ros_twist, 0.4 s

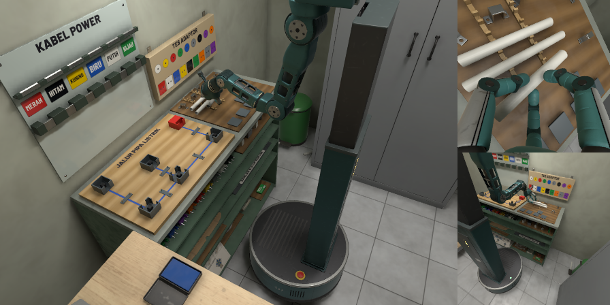R 539 -141 933, 30 -57 -77, -86 -51 4, 24, tips 0 -17 151, 22 13 152, -16 9 151. Base. Camera -208 988 1823, 38 -62 -68, -88 -47 -6

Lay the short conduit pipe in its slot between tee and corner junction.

twist: {linear: {x: -0.035, y: 0.258, z: 0.036}, angular: {x: -0.28, y: 0.54, z: 1.37}}
gripper: {position: 0.009}
thumb: {thumb_x: 0.000, thumb_y: 0.000, thumb_z: 0.000}
index: {index_x: 0.000, index_y: 0.000, index_z: 0.000}
middle: {middle_x: 0.000, middle_y: 0.000, middle_z: 0.000}
cmd_vel: {linear: {x: 0.000, y: 0.000}, angular: {z: 0.000}}
